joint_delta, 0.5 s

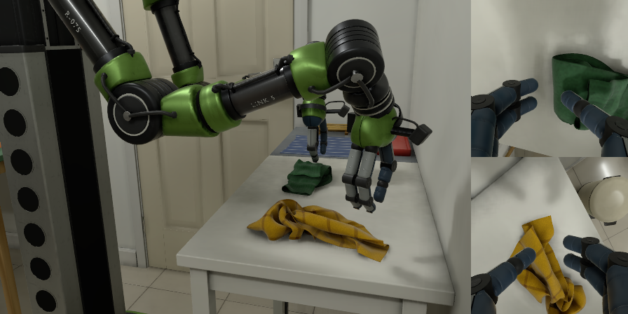R joints 3 28 82 36 -91 122, 658 -188 906, 0 0 -100, -47 -88 0, 30, tips 0 -24 146, 12 23 146, -12 23 147. L joints 2 10 104 29 -113 95, 516 217 868, 4 24 -97, -7 -97 -24, 26, tips 0 22 146, 12 -21 147, -12 -21 147. Torso joints 619. Base. Camera 659 -854 1154, -31 91 -27, 95 32 -4

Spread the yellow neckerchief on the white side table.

R500500500500500500501t500500500i500500501m500501500 L412485511490522573500t500500500i500500499m500500500 B500500500
